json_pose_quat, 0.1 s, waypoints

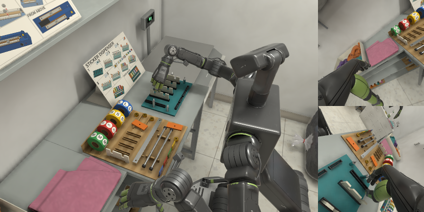R 496 -282 891, 29 -2 -96, -3 100 -3, 16, tips 15 31 125, 24 62 125, 6 62 125, -10 42 64, -22 40 58. L 310 439 1020, -1 0 -100, -100 0 1, 96, tips 15 12 123, 21 -106 124, 4 -106 125, -13 -107 122, -28 -104 102. Base. Camera 147 783 1792, 23 -70 -68, -95 -31 0
{"right": {"position": [0.496, -0.282, 0.891], "rotation": [0.146, -0.019, 0.989, -0.014], "gripper": 0.016, "thumb": [0.015, 0.031, 0.125], "index": [0.024, 0.062, 0.125], "middle": [0.006, 0.062, 0.125], "ring": [-0.010, 0.042, 0.064], "little": [-0.022, 0.040, 0.058]}, "left": {"position": [0.310, 0.439, 1.020], "rotation": [0.004, 0.707, -0.707, -0.003], "gripper": 0.096, "thumb": [0.015, 0.012, 0.123], "index": [0.021, -0.106, 0.124], "middle": [0.004, -0.106, 0.125], "ring": [-0.013, -0.107, 0.122], "little": [-0.028, -0.104, 0.102]}, "base": [0.000, 0.000, 0.000]}

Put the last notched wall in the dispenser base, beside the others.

{"right": {"position": [0.498, -0.208, 0.893], "rotation": [0.142, -0.019, 0.990, -0.013], "thumb": [0.015, 0.031, 0.124], "middle": [0.006, 0.062, 0.126], "ring": [-0.010, 0.041, 0.065], "little": [-0.021, 0.040, 0.059]}, "left": {"position": [0.311, 0.440, 1.019], "rotation": [0.000, 0.708, -0.707, -0.001]}, "base": [0.000, -0.001, 0.000]}
